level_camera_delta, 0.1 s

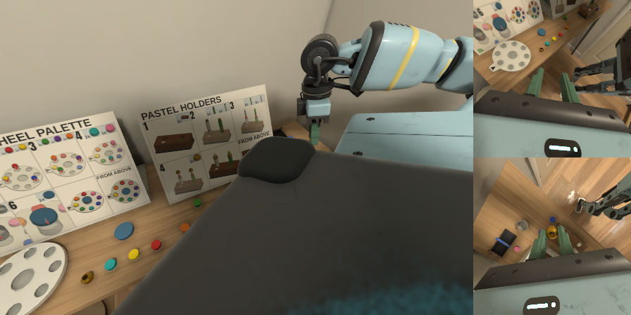R 215 332 401, 19 97 -14, -21 -10 -97, 23. L -447 299 -125, 39 64 66, 87 -2 -49, 34. Base. Head -54 46. Camera 547, 0 72 70, 100 0 0

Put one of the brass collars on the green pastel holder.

R469502499498483507477 L500499500500500500500 B500500500
